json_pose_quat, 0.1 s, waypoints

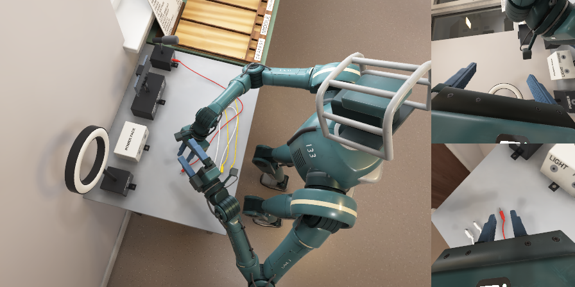R 511 98 899, 28 50 -82, 84 -54 -4, 32. L 478 141 1117, 77 -64 5, 25 23 -94, 110. Base. Camera 370 396 1985, 3 -33 -94, -97 -24 5
{"right": {"position": [0.511, 0.098, 0.899], "rotation": [0.160, -0.841, -0.451, -0.251], "gripper": 0.032}, "left": {"position": [0.478, 0.141, 1.117], "rotation": [0.413, -0.181, 0.666, -0.594], "gripper": 0.110}, "base": [0.000, 0.000, 0.000]}

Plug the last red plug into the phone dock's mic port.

{"right": {"position": [0.507, 0.114, 0.869], "rotation": [0.149, -0.803, -0.524, -0.241]}, "left": {"position": [0.483, 0.146, 1.119], "rotation": [0.510, -0.121, 0.644, -0.557]}, "base": [-0.001, 0.000, 0.000]}
